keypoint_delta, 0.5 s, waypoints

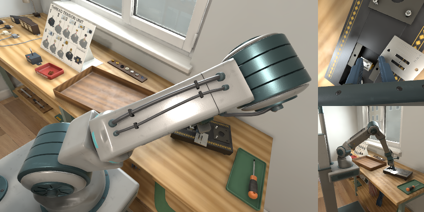R 299 590 499, 22 91 36, 31 29 -91, 30. Base. Camera 662, 13 69 71, 98 -18 0

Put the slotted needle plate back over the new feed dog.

R521502492545519430454511433 B500500500
